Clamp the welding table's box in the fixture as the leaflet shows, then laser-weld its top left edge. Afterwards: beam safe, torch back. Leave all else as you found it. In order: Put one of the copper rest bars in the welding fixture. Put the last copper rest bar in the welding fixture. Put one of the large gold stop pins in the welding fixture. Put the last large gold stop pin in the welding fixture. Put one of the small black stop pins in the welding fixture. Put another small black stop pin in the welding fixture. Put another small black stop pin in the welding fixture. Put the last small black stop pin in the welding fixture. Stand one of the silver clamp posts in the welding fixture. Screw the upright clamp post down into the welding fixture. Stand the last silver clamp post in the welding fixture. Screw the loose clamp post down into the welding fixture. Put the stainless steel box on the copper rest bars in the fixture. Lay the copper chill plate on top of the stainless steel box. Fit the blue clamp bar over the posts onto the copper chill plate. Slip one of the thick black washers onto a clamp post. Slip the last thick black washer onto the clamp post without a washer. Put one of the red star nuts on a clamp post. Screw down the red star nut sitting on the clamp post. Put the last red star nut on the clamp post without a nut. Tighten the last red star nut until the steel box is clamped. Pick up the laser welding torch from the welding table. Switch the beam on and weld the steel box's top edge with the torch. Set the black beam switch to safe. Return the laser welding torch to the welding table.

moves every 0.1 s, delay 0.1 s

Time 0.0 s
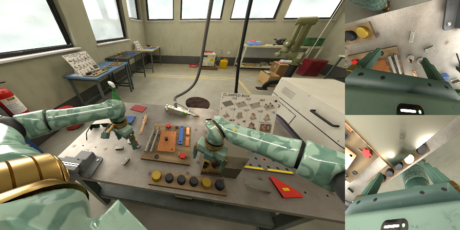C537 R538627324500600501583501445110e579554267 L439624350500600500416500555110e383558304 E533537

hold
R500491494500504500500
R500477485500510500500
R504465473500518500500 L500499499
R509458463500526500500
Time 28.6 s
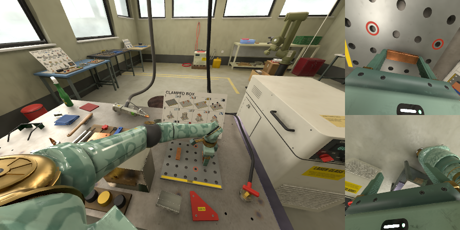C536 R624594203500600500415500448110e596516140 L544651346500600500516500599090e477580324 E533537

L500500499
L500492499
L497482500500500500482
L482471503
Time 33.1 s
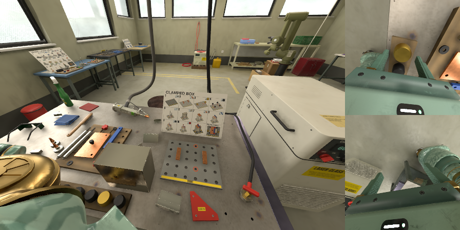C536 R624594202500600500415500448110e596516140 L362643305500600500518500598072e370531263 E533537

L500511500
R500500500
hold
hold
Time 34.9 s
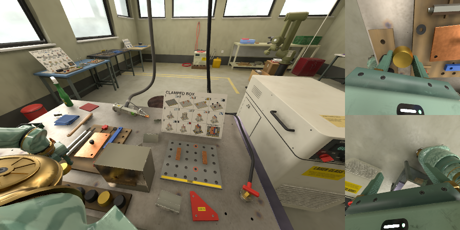C537 R625594203500600500415500448110e596517140 L374633326500600499550500587053e372529275 E533537

L547485543501529500500e506510531
L551486538500530500500e507511531
L555487533500530499500
L558488527501531499500
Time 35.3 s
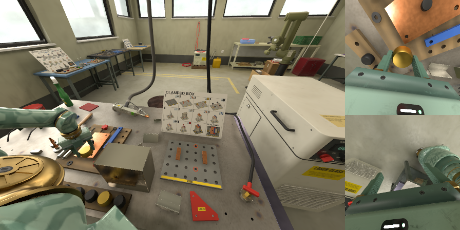C537 R624593202500600500415500448110e596516140 L395628343499600499582501557053e375533289 E533537

L561489520501531499500
L563491515500532500500
L565496509500532500500
L565500506500531499500
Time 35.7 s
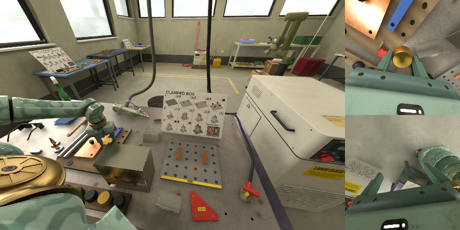C537 R624594203500600500415500448110e596516140 L421624351499600500599501514053e380541302 E533537

L564504503500530499500
L565507501500530499500
L564511499500529500500
L563514497500527500500e536527531
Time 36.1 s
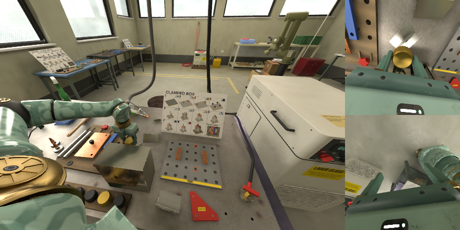C537 R624594203500600500415500448110e596516140 L448627352500600500595500470053e392554316 E533537

L562516495501525499500e541526529
L561517494501524499500e543525525
L560520492500524499500e547525522
L558520492500522499500
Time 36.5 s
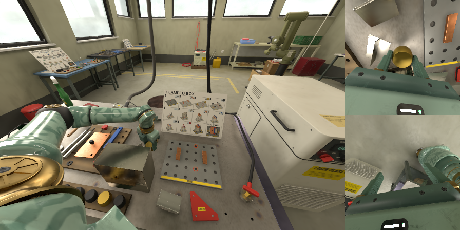C537 R624594203500600500415500448110e596516140 L474635350500600500577500437053e411566327 E533537

L549520492500519500500
L536518493500515500500
L519511496500508499500
hold
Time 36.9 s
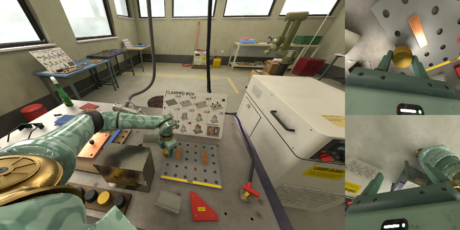C537 R624594203500600500415500448110e596516140 L493644348499600500559500419053e425572331 E533537

L499499499
hold
hold
hold
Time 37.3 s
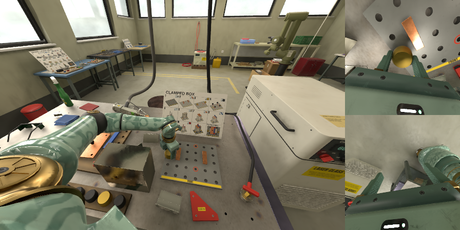C537 R624594203500600500415500448110e596516140 L494645347500600500558500419053e425572331 E533537

L499500500
L499502500
L499503500
L499502500
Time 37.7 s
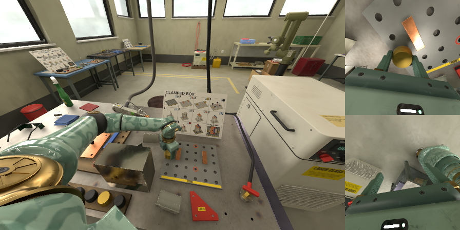C537 R624594203500600500415500448110e596516140 L493646347500600500558500419053e425573331 E533537

L499501499
L499502499
L500503499
L500505499
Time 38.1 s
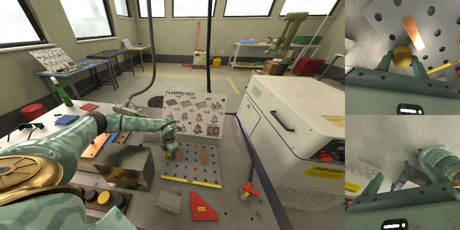C536 R625594203500600500415500448110e596517140 L493646348500600500558500419053e426573331 E533537

L500508499
L499510499
L500499500500500500500
hold
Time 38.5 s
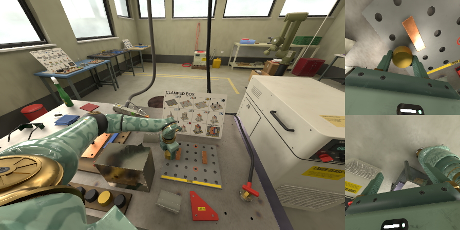C536 R624594203499600500415500448110e596517140 L493646348500600500558501419053e426573331 E533537

hold
L499498499
hold
hold
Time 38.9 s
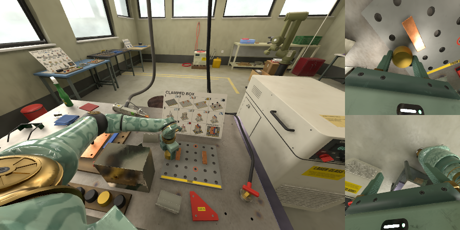C536 R624594203500600500415500448110e596516140 L494646348500600500558500419053e426573331 E533537

L499495500
L499492500
L500492499
hold
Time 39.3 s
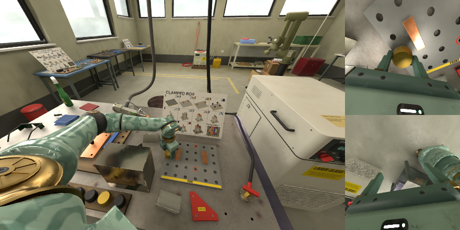C537 R624594203500600500415500448110e596516140 L493644348500600500558500419053e425572331 E533537

hold
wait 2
L502499500
L502500500
L500501499
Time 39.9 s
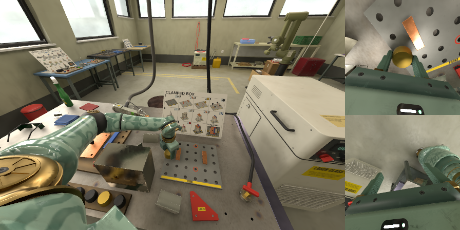C537 R624594203500600500415500448110e596516140 L494645348500600500558500419053e426572331 E533537

L499502498
L500501499
L500501500
L500502500
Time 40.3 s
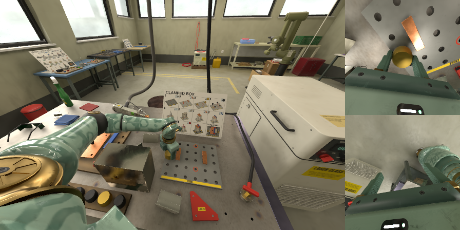C537 R624594203500600500415500448110e596516140 L494646347500600500558500419053e426573331 E533537

L500504500
L500506500
L500508500
L500499501
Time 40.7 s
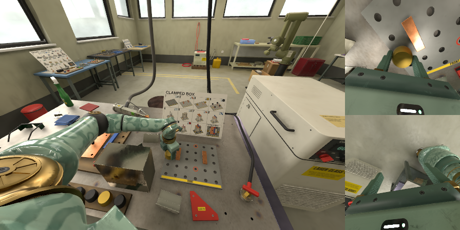C536 R625594203500600500415500448110e596517140 L494646348500600500558500419053e427573331 E533537

L500499500
hold
hold
hold
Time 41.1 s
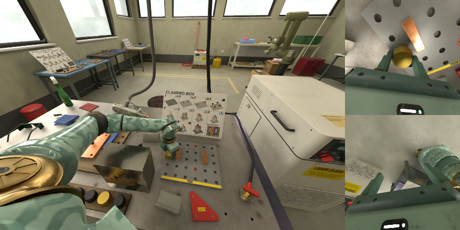C537 R624594203500600500415500448110e596516139 L494647348500600500558500419053e426573331 E533537

hold
L499492499
L499488499
L500489499
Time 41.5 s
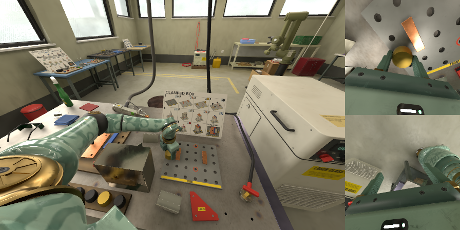C537 R624594203500600500415500448110e596516139 L494645347500600500558500419053e426572331 E533537

hold
hold
hold
L499499500
L499501500
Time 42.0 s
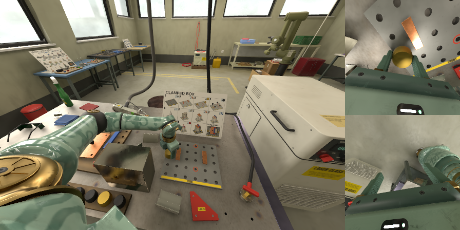C537 R624594203500600500415500448110e596516140 L494643347500600500558500419053e425572331 E533537

L499503499
L499503498
L499502499
L499501500
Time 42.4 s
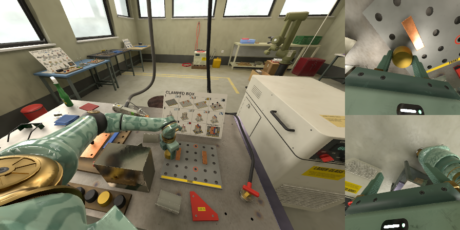C537 R624594203500600500415500448110e596516140 L494645347500600500558500419053e425573331 E533537

L500501500
L500502499
L500503499
L500505499
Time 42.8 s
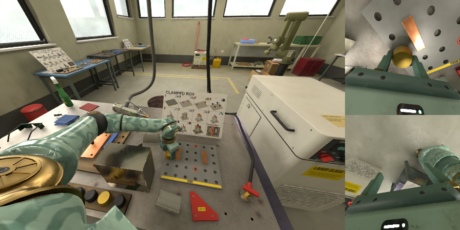C536 R624594203500600500415500448110e596517140 L494646347500600500558500419053e426573331 E533537

L500507499
hold
L500499500
hold
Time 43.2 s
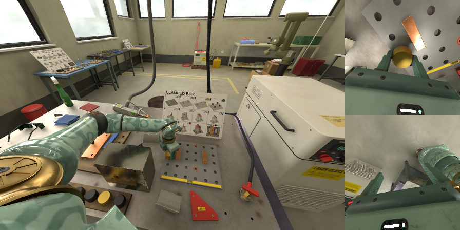C536 R625594203500600500415500448110e596517140 L494646348500600500558500419053e426573331 E533537

hold
hold
hold
hold
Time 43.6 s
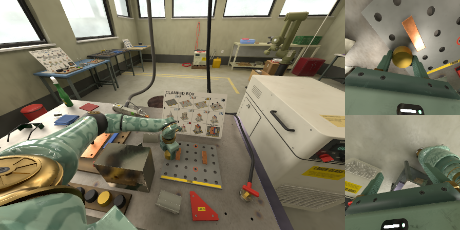C537 R624594203500600500415500448110e596516140 L494646347500600500558500419053e426573331 E533537

L499493499
L499489499
L500490500
L500495500
L500497500
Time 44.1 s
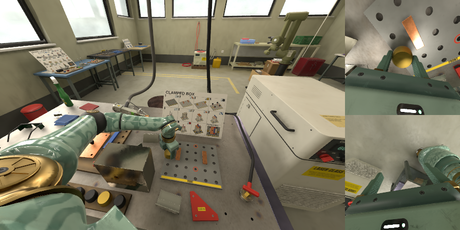C537 R624594203500600500415500448110e596516140 L493644347500600500558500419053e425572331 E533537

hold
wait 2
L500499500
L501502500
L501503501
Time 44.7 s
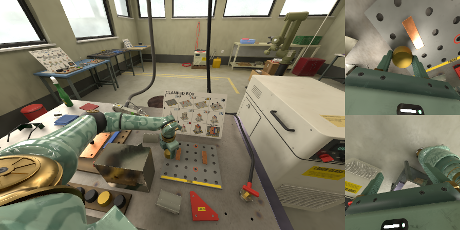C537 R624594203500600500415500448110e596516140 L494644347500600500558500419053e425572331 E533537

L501504501
L501503500
L500503499
L500501499
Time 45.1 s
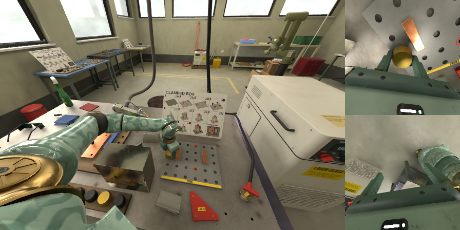C537 R624594203500600500415500448110e596516140 L494646348500600500558500419053e426573331 E533537

L500501500
L500501500
L500503499
L500503499
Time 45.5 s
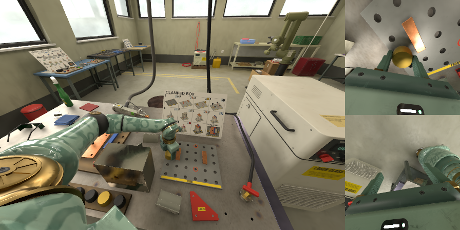C537 R624594203500600500415500448110e596516140 L494648348500600500558500419053e426574331 E533537

L500504499
L499504499
hold
hold
